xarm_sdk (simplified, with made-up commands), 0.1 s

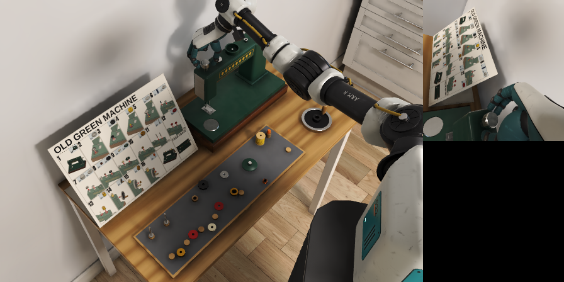R 528 -603 281, 0 0 -100, 94 33 0, 33, tips 15 22 125, 24 71 125, 6 70 125, -10 40 66, -21 39 59. Base. Camera 261 391 1222, 15 -59 -80, -97 -24 0
arm.set_servo_cartesian([527.5, -602.8, 281.0, -180.0, -0.2, 109.5])
arm.set_gripper_position(293)
arm.move_thumb(14.6, 22.4, 124.5)
arm.move_index(23.7, 70.7, 125.1)
arm.move_middle(6.2, 70.4, 125.0)
arm.move_ring(-9.7, 40.4, 65.7)
arm.move_little(-21.2, 39.1, 59.2)
base.move(0.0, 0.0, 0.0)

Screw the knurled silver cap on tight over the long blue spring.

arm.set_servo_cartesian([527.2, -602.7, 280.5, -179.9, -0.2, 109.4])
arm.set_gripper_position(234)
arm.move_thumb(14.6, 28.4, 124.5)
arm.move_index(23.7, 66.7, 125.1)
arm.move_middle(6.2, 66.4, 125.0)
arm.move_little(-21.4, 39.6, 58.9)
